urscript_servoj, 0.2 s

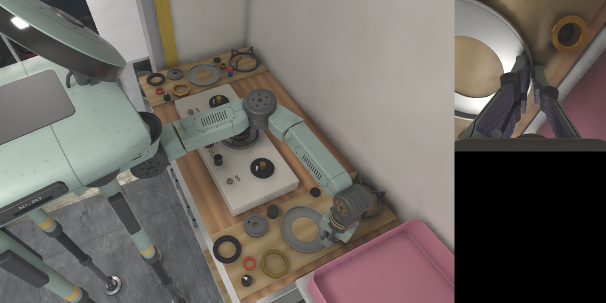R joints 10 101 96 86 79 85 67, 573 -456 828, 0 0 -100, 31 -95 0, 5. Torso joints 618. Base. Camera 112 -599 1763, 34 51 -79, 83 -56 -1
servoj([0.1740, 1.7590, 1.6784, 1.4995, 1.3739, 1.4802, 1.1752])
rq_move(244)
set_torso([0.618])
set_base([0.000, 0.000, 0.0000])

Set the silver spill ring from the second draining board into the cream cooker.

servoj([0.1657, 1.7856, 1.6540, 1.5012, 1.3503, 1.5056, 1.1782])
rq_move(255)
